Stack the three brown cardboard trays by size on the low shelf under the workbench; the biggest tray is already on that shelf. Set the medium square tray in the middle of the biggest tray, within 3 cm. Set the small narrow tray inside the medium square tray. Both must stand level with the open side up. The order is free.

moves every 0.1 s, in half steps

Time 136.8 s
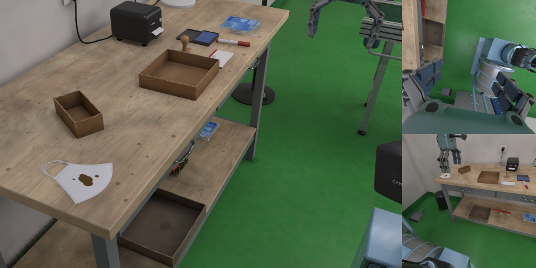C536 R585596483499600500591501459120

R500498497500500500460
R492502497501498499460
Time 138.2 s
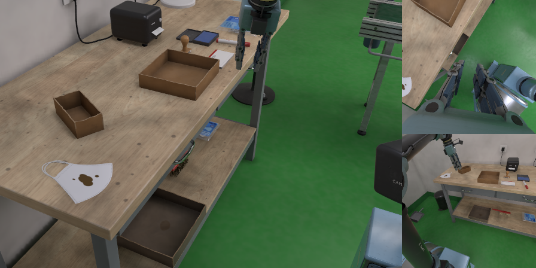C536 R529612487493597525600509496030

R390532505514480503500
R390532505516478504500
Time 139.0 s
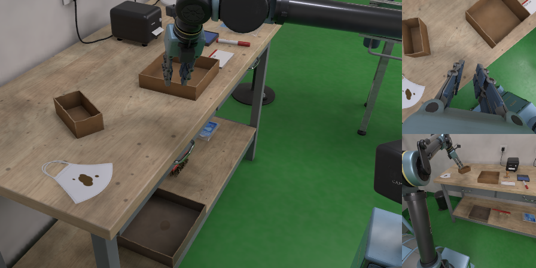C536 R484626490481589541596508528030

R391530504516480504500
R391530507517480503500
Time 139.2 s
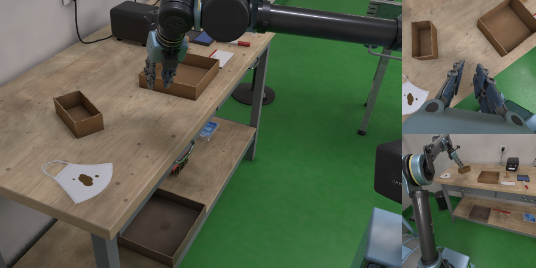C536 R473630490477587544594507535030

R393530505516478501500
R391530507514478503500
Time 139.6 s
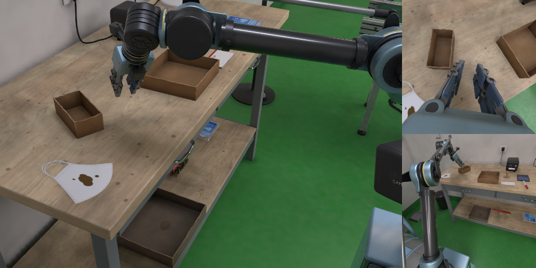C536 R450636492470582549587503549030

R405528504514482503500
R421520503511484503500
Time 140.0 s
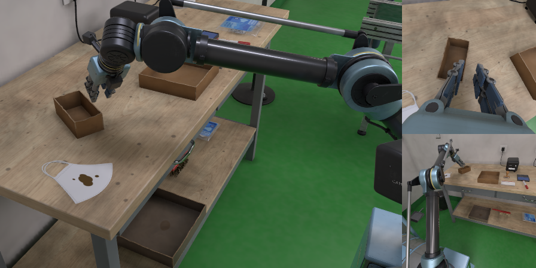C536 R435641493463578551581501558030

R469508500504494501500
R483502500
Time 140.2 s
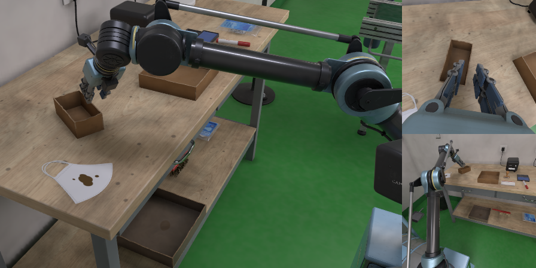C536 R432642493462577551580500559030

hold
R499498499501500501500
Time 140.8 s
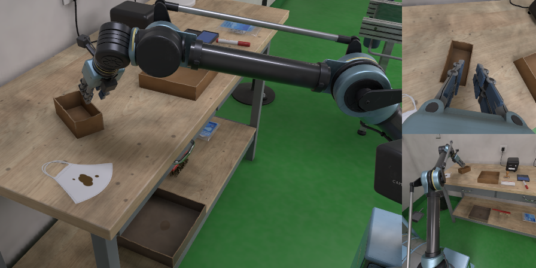C536 R432643494462576552580500559030

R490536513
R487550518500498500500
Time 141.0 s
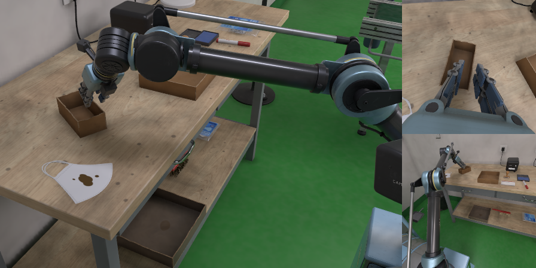C536 R431647495461576552580500560030

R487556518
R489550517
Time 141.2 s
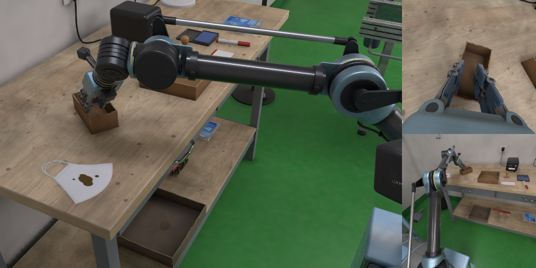C536 R429653497461576551580500560030

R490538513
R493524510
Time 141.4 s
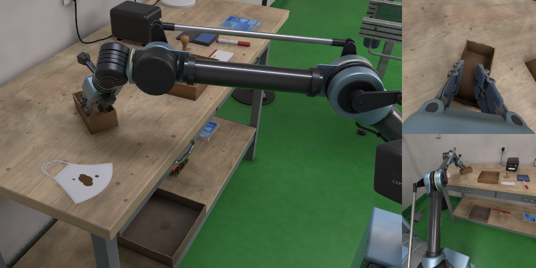C536 R428657499461576551580500560030

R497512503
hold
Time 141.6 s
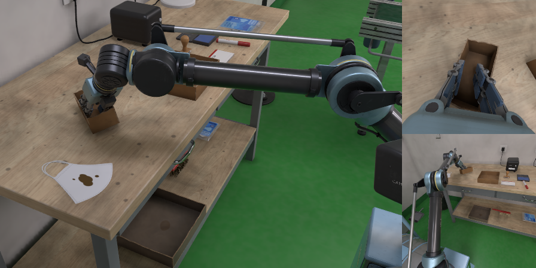C536 R428658499461576551580500560030

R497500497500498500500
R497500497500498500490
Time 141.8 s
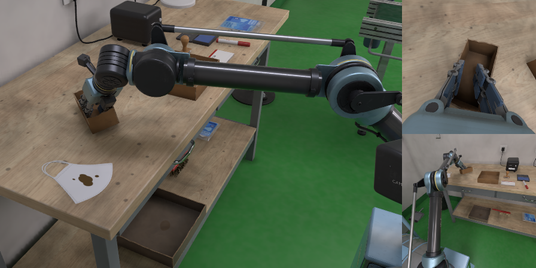C536 R428658499461576551579500561030

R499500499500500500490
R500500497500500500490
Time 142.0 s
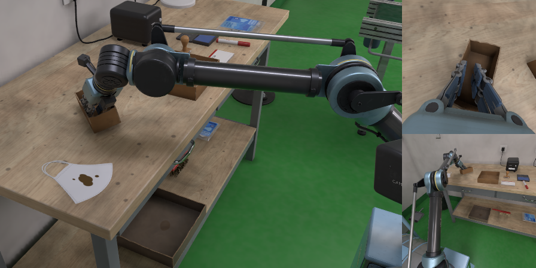C536 R428658499461576551580500561019

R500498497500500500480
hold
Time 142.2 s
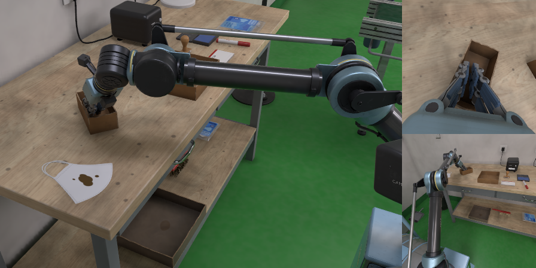C536 R428658499461576551579500561000

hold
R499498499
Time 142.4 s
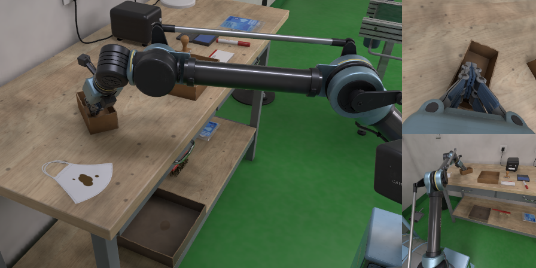C536 R428658499461576551579500561000

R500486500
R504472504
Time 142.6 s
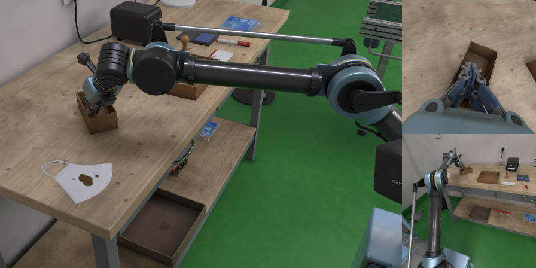C536 R429656500461576551579500561000

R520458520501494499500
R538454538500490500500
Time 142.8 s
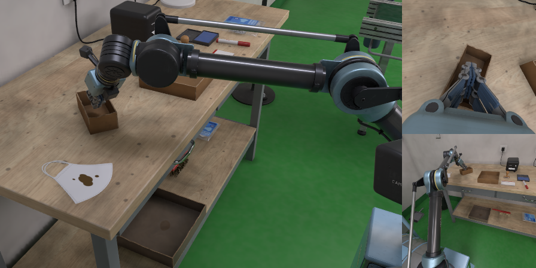C536 R431651502460576550578500563000

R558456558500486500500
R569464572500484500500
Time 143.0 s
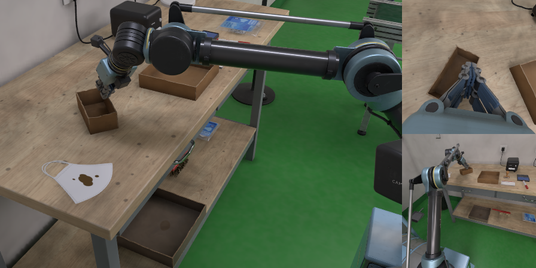C536 R438647509457576548575500567000

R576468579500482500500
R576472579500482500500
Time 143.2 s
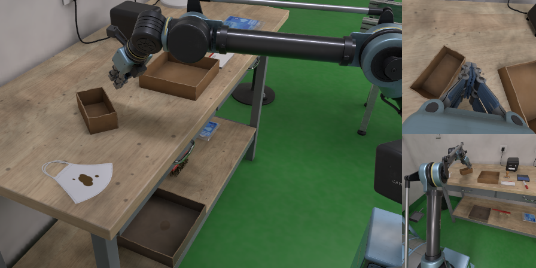C536 R446644518454576545570500571000

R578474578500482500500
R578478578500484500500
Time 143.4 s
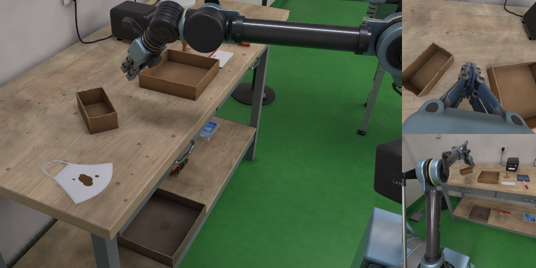C536 R454641526451576542565500576000

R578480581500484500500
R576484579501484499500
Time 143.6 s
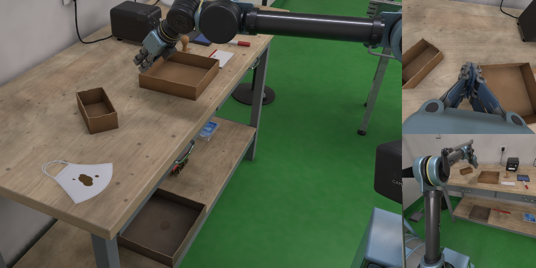C536 R462640535448576539561500580000

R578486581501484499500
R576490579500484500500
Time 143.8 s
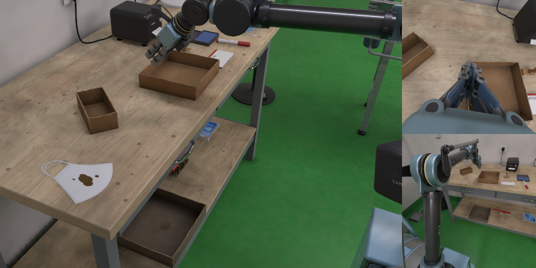C536 R470638543446576536556500583000

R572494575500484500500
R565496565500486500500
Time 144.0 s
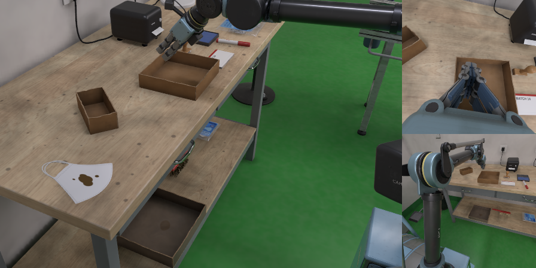C536 R478638551444576533551500586000

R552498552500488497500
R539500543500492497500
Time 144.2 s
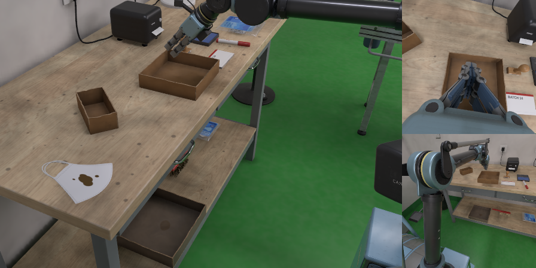C536 R483638557443577530547500588000

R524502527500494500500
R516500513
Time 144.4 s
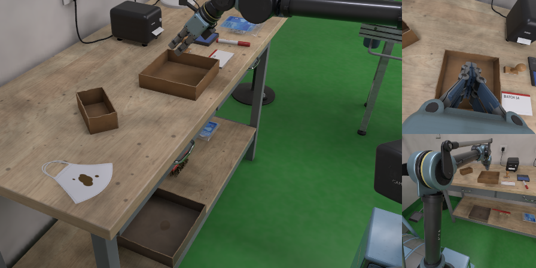C536 R486638559442576529545500589000

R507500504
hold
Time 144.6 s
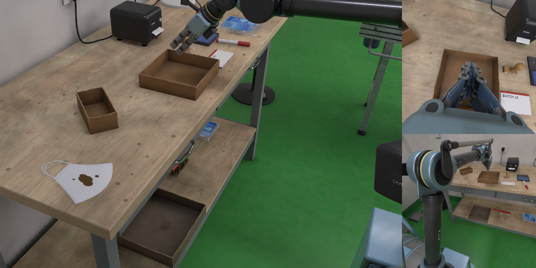C536 R486638560442576529545500589000

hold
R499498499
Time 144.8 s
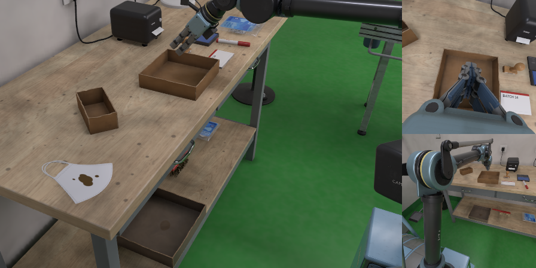C536 R486638560442576529545500589000

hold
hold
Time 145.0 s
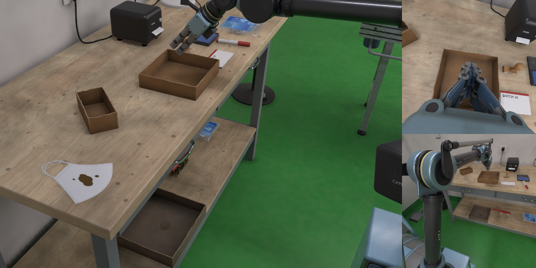C536 R486638560442576529545500589000

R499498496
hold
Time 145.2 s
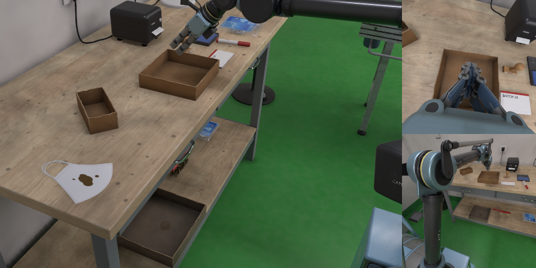C536 R486638560442576529545500589000

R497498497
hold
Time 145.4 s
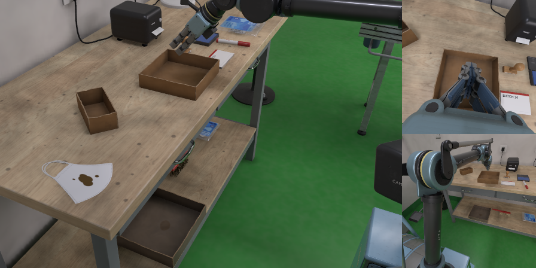C536 R486638560442576529545500589000

hold
R493500487501502499530
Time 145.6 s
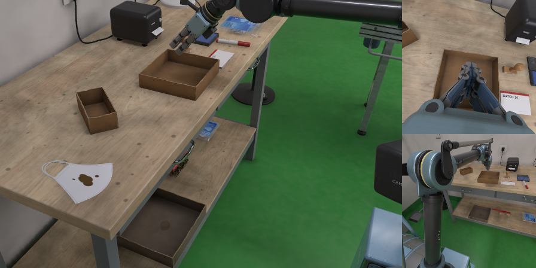C536 R486638560442576529546500589000

R482502476501506499500
R463502455500514500500
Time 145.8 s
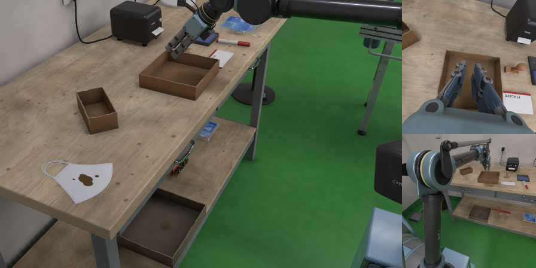C536 R484638557444576531548500588030

R451504439500520500500
R438506421500524500500
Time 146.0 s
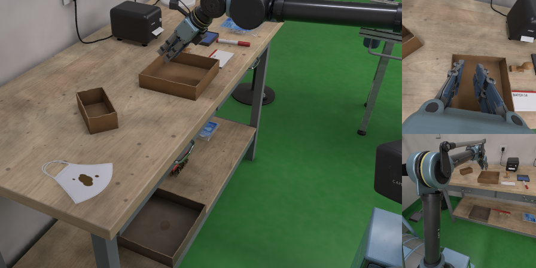C536 R478639550446576536555500584030

R431508416500526500500
R428506414500528500500
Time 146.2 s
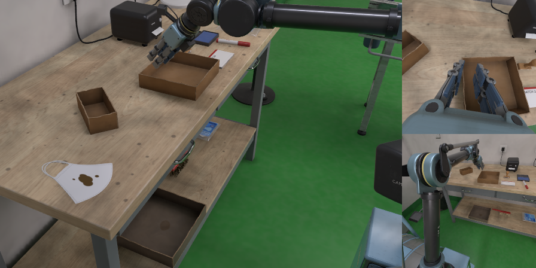C536 R471640541450576540563500578030

R431506414501528499500
R430508412500528500500
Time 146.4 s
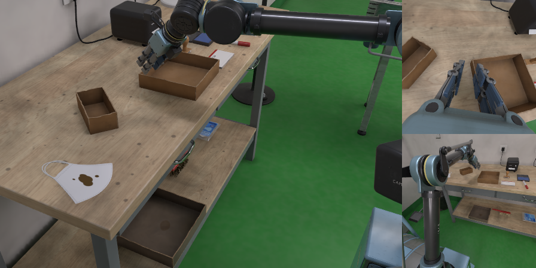C536 R464640532455577546571499571030

R428508414500528500500
R428508414500526500500
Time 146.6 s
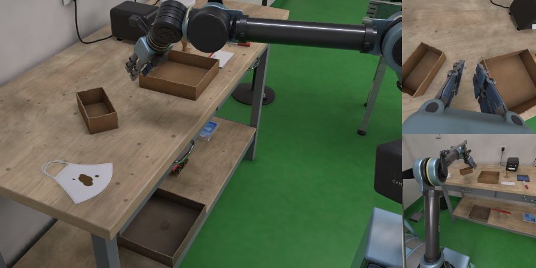C536 R456641523460577550577500563030

R431506414500526500500
R437506419500524500500
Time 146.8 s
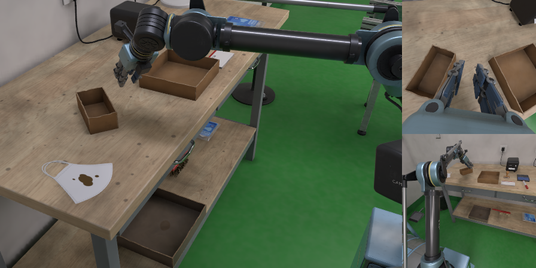C536 R449642514465577553583500556030

R442506428500522500500
R451506442500518500500
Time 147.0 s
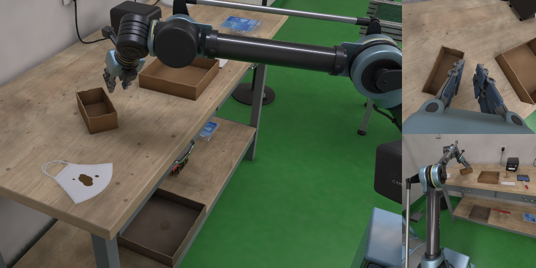C536 R443643507469577556587500549030

R462504453501514501500
R475502469501510501500
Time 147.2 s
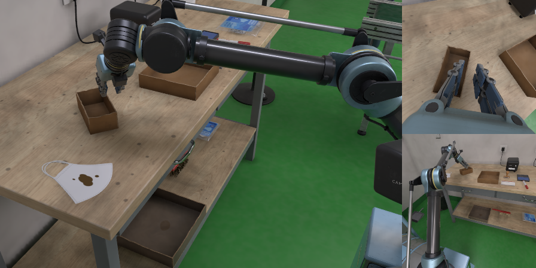C536 R440643503471576558589500545030

R484502479500506500500
R492500491
